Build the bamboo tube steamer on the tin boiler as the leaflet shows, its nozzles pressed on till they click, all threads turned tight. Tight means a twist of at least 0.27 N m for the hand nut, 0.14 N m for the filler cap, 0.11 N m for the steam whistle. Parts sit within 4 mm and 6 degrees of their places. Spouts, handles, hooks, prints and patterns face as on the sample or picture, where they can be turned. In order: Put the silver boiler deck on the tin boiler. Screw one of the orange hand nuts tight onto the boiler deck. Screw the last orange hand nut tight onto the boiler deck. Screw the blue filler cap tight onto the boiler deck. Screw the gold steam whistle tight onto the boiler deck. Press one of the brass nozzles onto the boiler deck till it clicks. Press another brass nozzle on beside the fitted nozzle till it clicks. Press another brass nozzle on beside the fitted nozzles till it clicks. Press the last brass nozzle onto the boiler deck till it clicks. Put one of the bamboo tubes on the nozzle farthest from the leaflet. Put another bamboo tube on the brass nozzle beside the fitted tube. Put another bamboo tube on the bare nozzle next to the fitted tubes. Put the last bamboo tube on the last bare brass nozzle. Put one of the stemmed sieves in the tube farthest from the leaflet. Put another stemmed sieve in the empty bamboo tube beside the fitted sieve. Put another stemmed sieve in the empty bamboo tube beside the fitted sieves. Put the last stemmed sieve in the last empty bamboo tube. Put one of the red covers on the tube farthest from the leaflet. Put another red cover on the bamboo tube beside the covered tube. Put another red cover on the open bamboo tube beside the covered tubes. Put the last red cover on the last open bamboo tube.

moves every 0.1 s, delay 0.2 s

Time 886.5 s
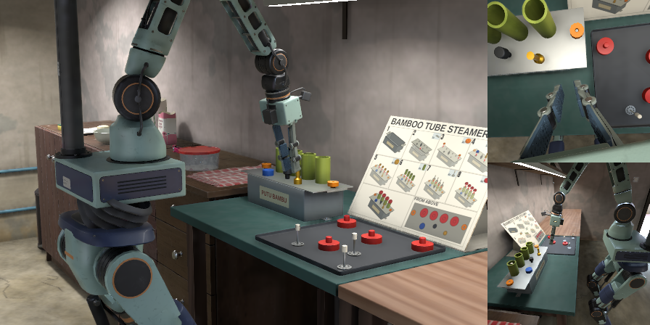C510 R530586720518597517566501425023e470451676

R502512448
R501512447499500500500
R501512447
R501513448
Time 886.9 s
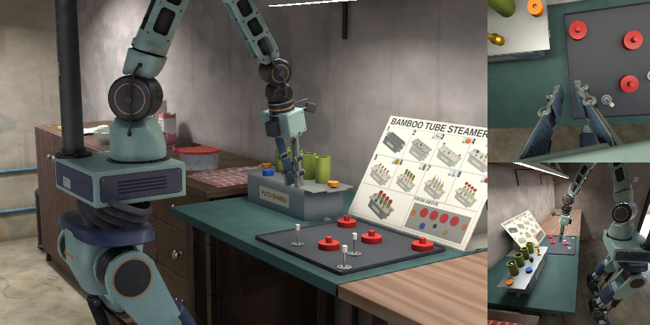C510 R531591697517597516566501425023e472451665

R501516452
R501519461
R501519476
R500517488
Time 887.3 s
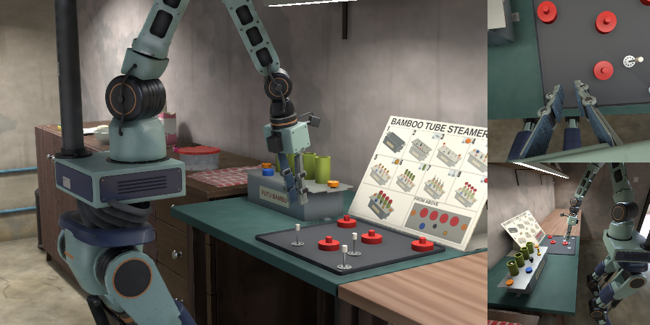C510 R531598675517597516566501425023e475454652

R500509496
hold
R500500500
hold
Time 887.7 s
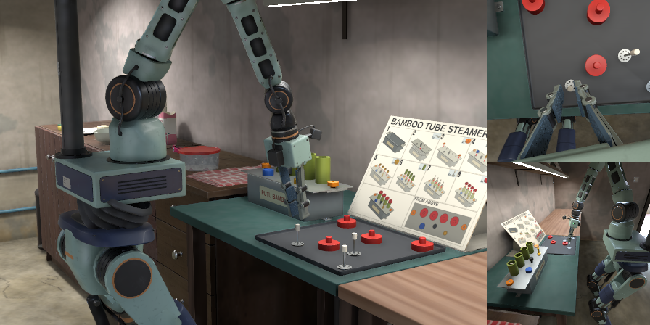C510 R532604670517597516566501425023e480457647

R500501500
R500507500
R500513500
R500513500
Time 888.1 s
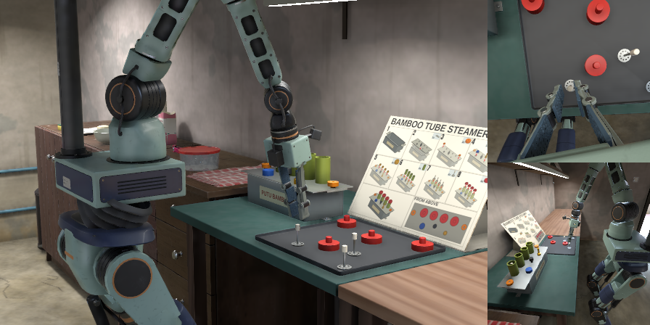C510 R532604670517597516566500425023e480457647

R500510500
R500506500499500500500
hold
hold
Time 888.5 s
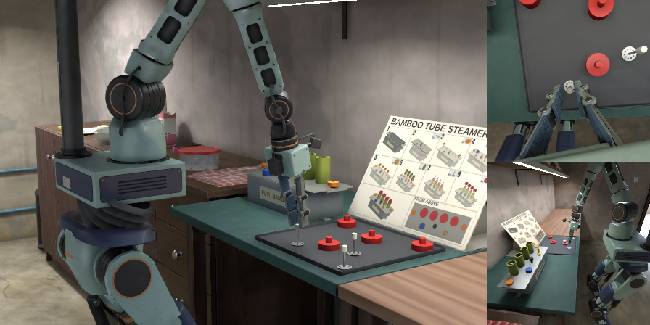C510 R532609670517597515566500425023e485460647

hold
R500500501500500500485
hold
hold
hold
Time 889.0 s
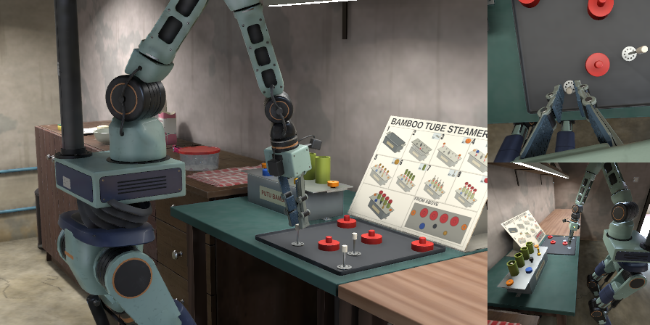C510 R532610670517597515566500425021e486461648

hold
hold
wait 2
R500486501
R500472503
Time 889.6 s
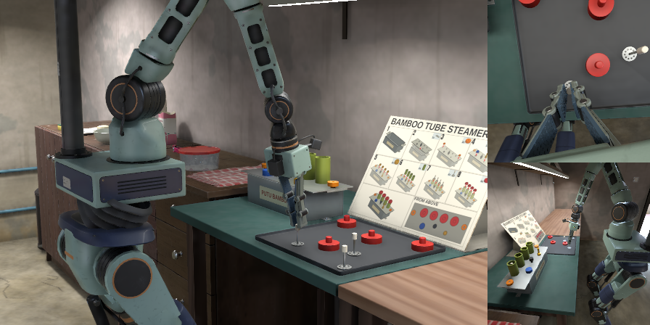C510 R532610670517597515566500425010e486461648

R500462512
R501457524
R502461536
R503467545
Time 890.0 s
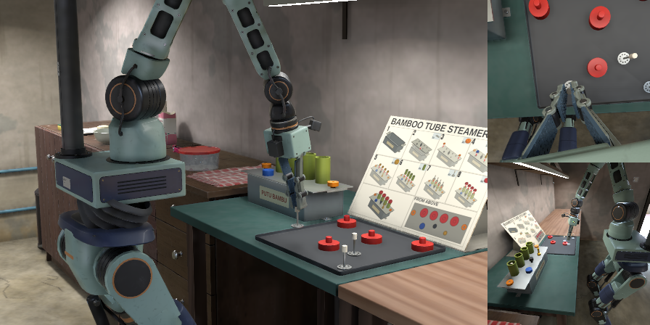C510 R532597674517597515566500425010e476455651

R503476549
R504481552
R503485553
R503486555
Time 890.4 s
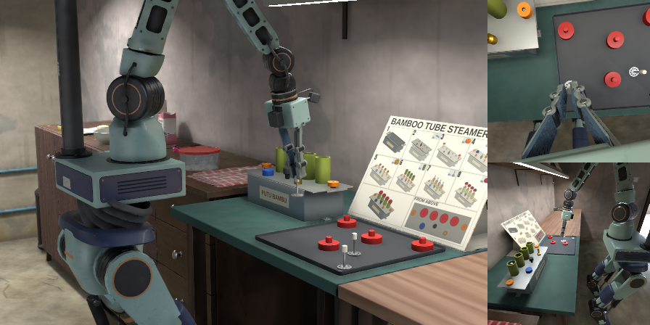C510 R533583694517597514566500425010e466449662

R503487555
R503488553
R503487553
R503487555
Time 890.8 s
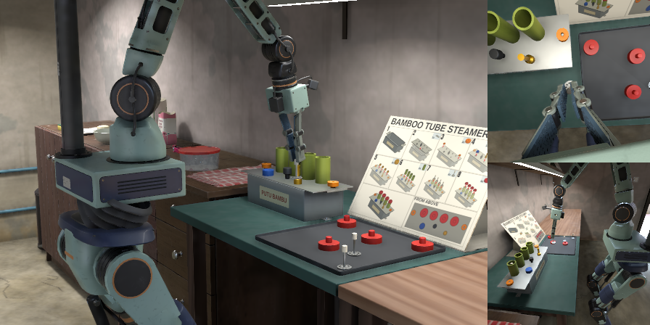C510 R534577718517598514566500425010e467450670

R503487554501500500500e514508516
R503487554
R504486554
R503487555
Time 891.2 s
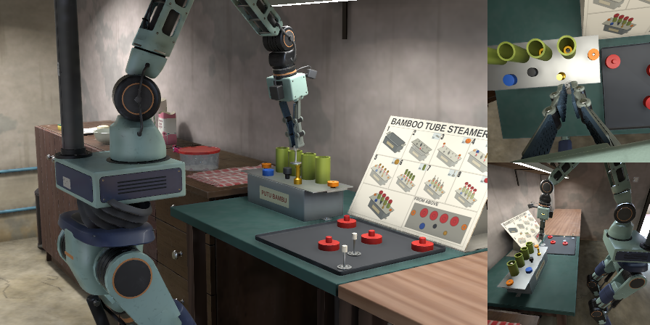C510 R535571742516598515566500425010e472452678

R503487554
R503488552
R502493546
R502500537
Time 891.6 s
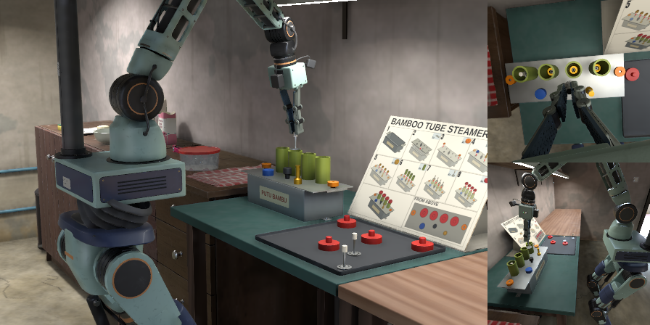C510 R536565766516598514566500425010e478458688

R502507525
R501512511
R500509503
R500503501
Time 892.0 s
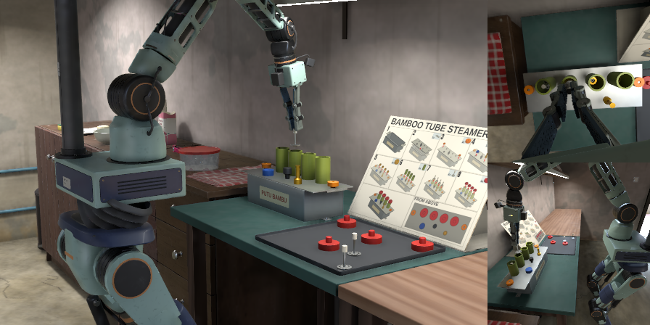C510 R536566780516598514566500425010e483465699

hold
hold
hold
R500501500
R500503500
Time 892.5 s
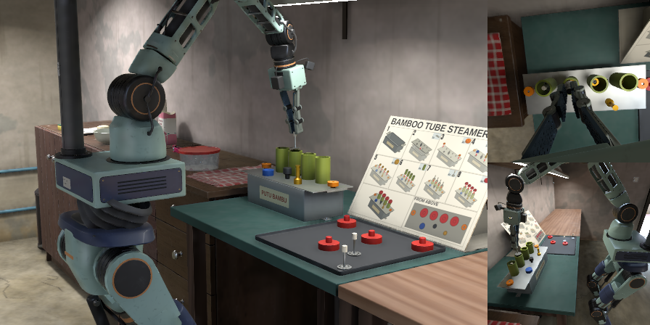C510 R536568781516597515566500425010e484465700

R500505500
R500505500
R500505500
R500505500
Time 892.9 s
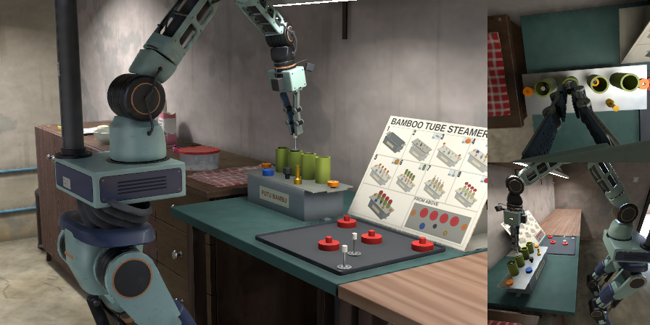C510 R536569781516597515566500425010e484466700

R500505500
R500505500
R500505500
R500505500
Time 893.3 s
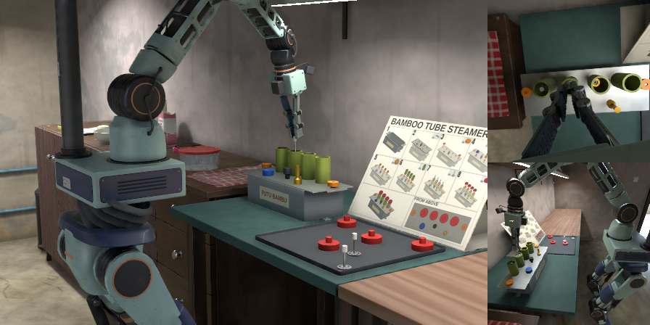C510 R536572781516597515566500425010e484466700

R500505500
R500505500
R500505500
R500505500
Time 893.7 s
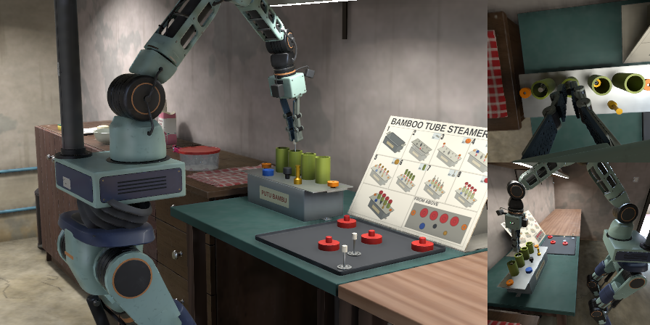C510 R536574781516597515566500425010e485467701

R500506500
R500506500
R500505500
R500505500
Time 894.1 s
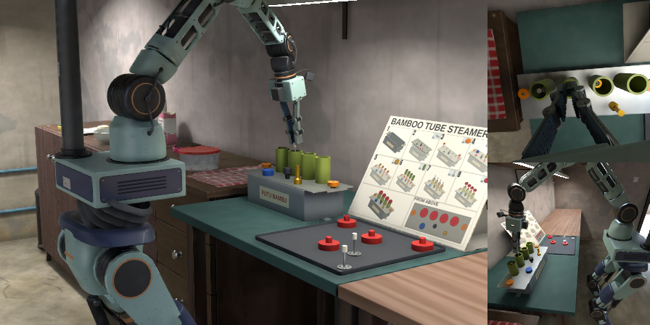C510 R536576781516597515566500425010e485468702

R500505500
R500505500
R500505500
R500505500
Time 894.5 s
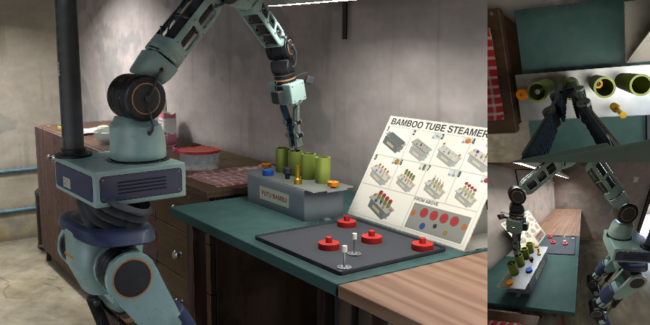C510 R536579781516597515566500425010e486469702

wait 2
R500500500
hold
R500500500500500500507
hold
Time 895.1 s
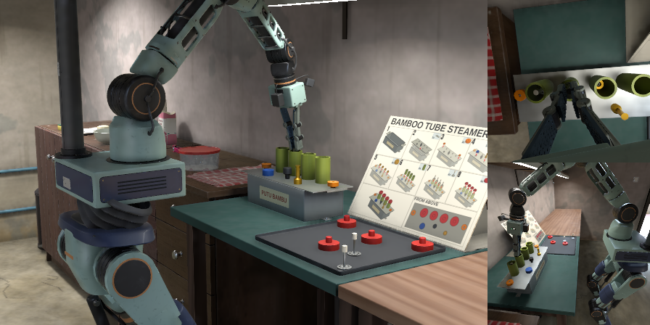C510 R536580781517597515566500425010e486469703

hold
hold
hold
hold
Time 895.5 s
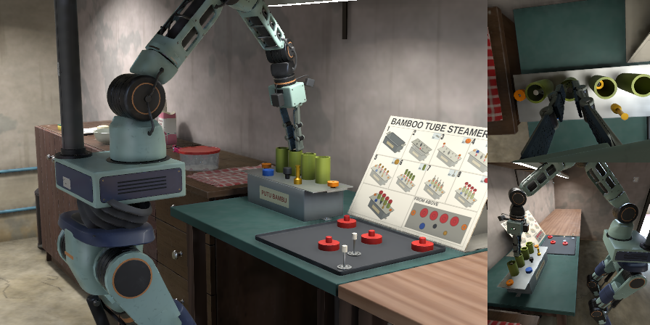C510 R536580781517597515566500425017e486469703

R501489497
R502479492
R503479481
R506486469
R508496458
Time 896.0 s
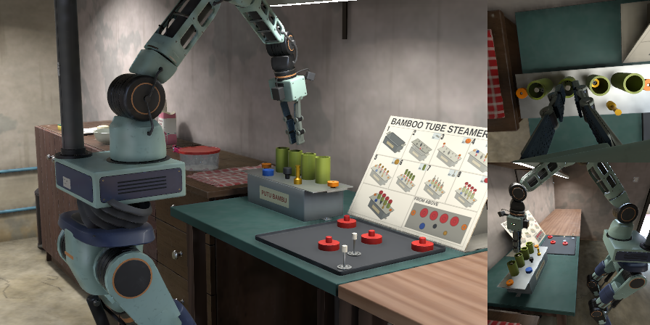C510 R537575778517597515566500425017e485467701

R509504451500500500505e499488471
R510509449
R510510449
R509511449
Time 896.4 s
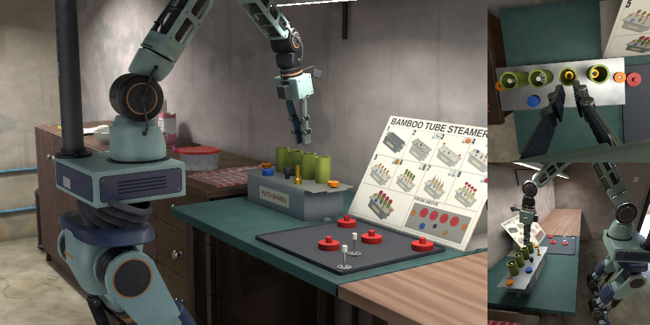C510 R541573759517597516566500425022e483461689

R510511449
R510511450
R510512449
R509511450
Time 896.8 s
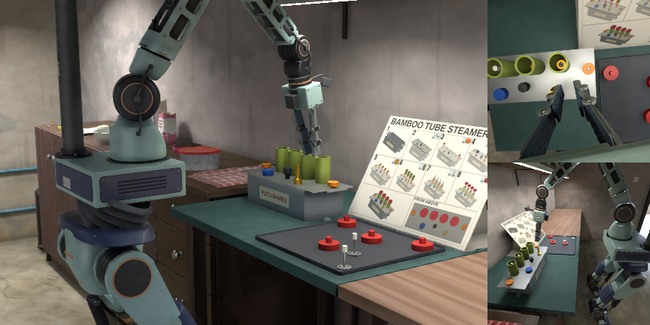C510 R545578737517597516566501425022e482457678

R509511449
R509511451
R510511450
R510511448
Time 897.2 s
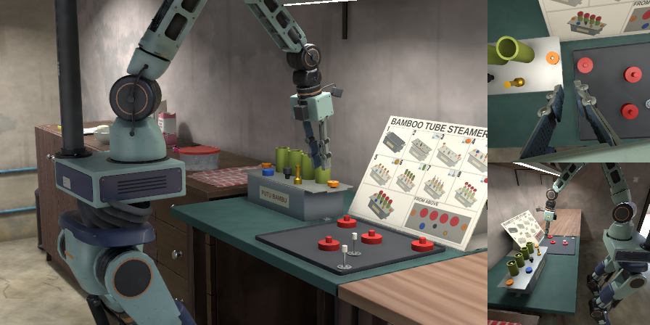C510 R550583714517597516566501425022e482456668

R510511450
R510512449
R510511450e505508471
R509511450
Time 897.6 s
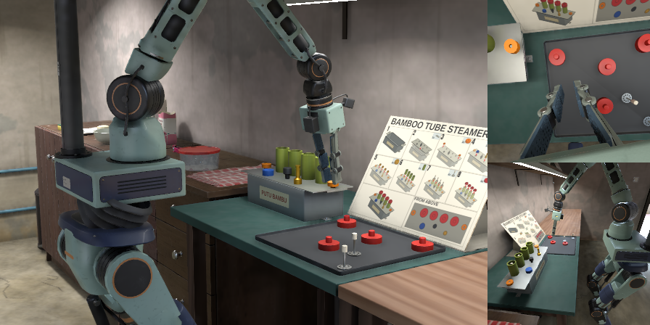C510 R555588692517597516566501425022e484458657

R509511449
R510511449
R510511451
R509515456
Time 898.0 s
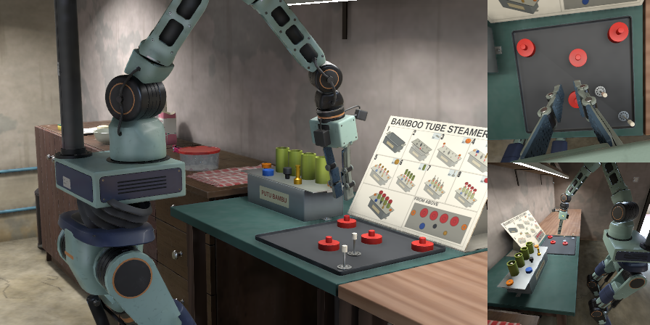C510 R559593669517597516566501425022e486462644

R507519463
R504519478
R502516490
R500509498
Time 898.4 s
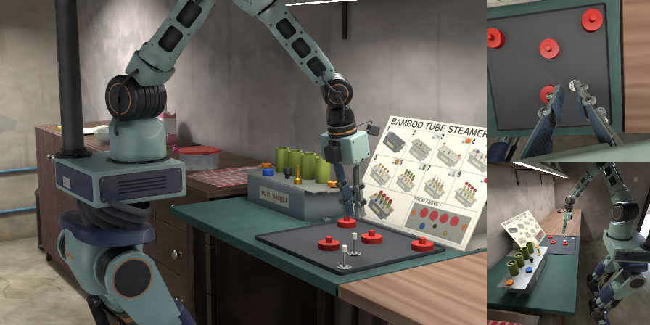C510 R563601651517597516566501425022e489468633

hold
hold
hold
R500507500
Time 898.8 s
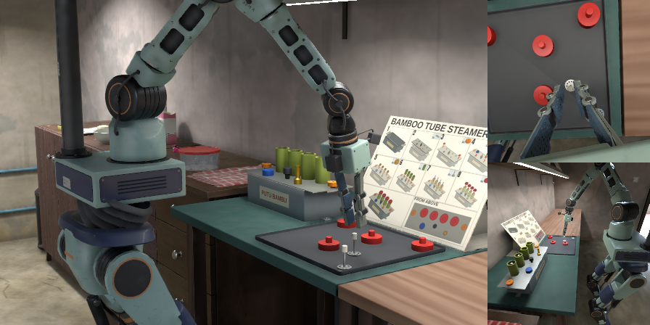C510 R563604650517597515566500425022e491471631

R500513500
R500514500
R501511500
R500506500
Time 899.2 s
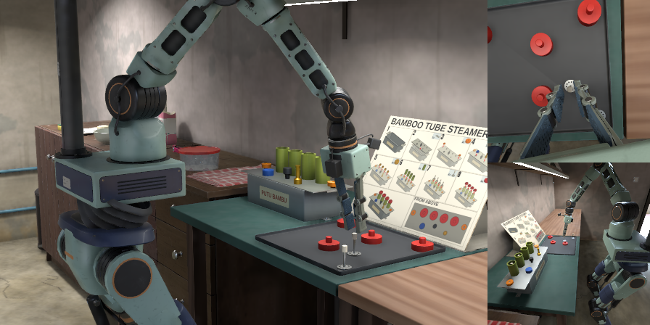C510 R563608650517597515566500425022e492472631

hold
hold
R500499500500500500486
hold
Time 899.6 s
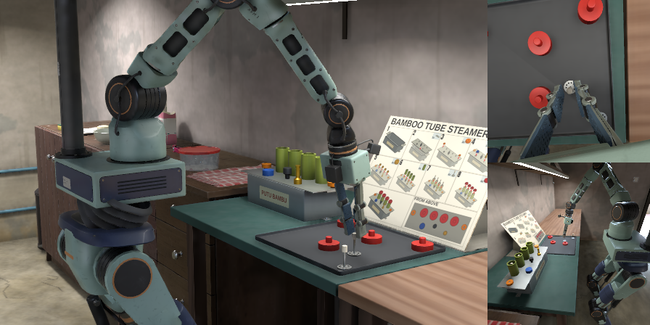C510 R563610650517597515566500425022e494474631

hold
hold
hold
R500500500500500500497
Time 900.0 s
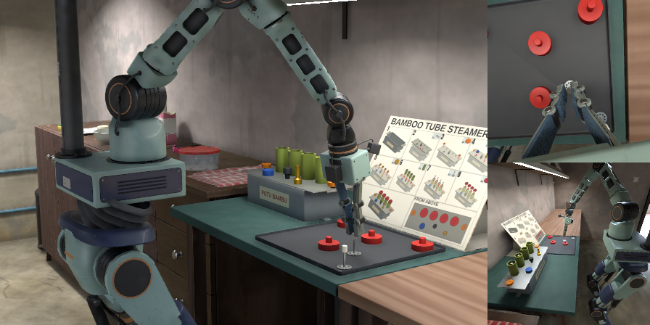C510 R563610650517597515566500425011e494474631

hold
hold
R500488501
R500474503
R498463512
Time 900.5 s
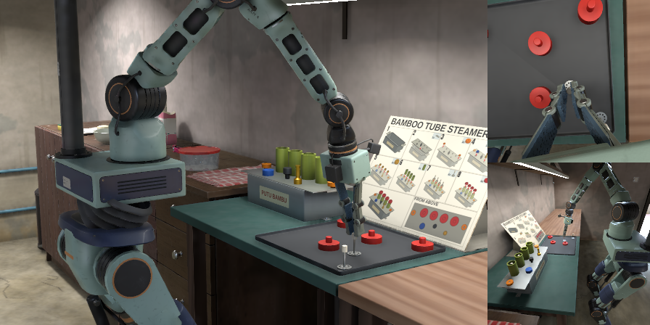C510 R563610650517597515566500425010e494474631

R496459522
R495461534
R495469541
R494476547
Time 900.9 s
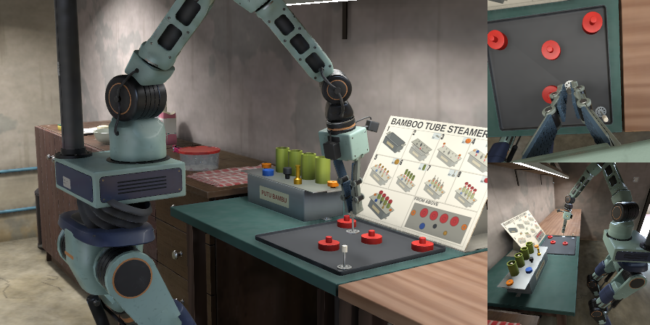C510 R562595655517597515566500425010e486465636

R493481549
R493484551
R493487551
R493488553e498496520
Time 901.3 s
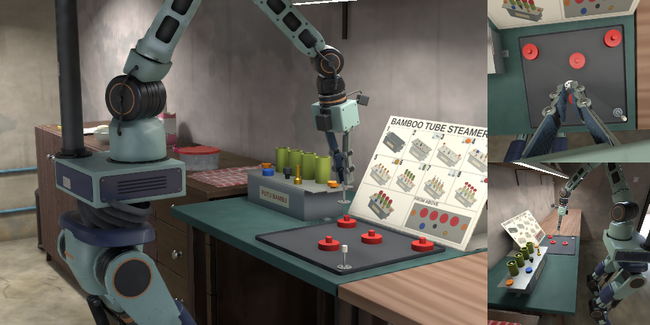C510 R559583675517597515566500425010e481458648

R493488553
R493488552
R493488552
R493488550
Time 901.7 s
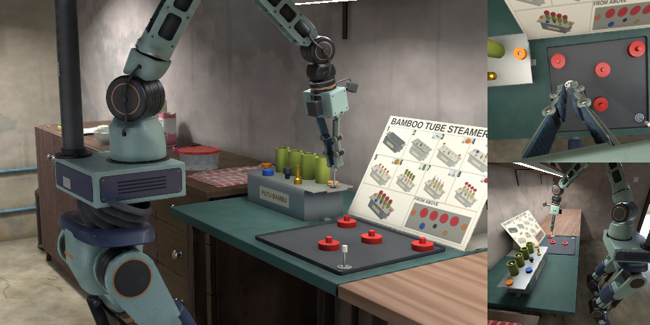C510 R556577698517597515566500425010e480456658

R493487551
R493488552
R493488552
R493488552
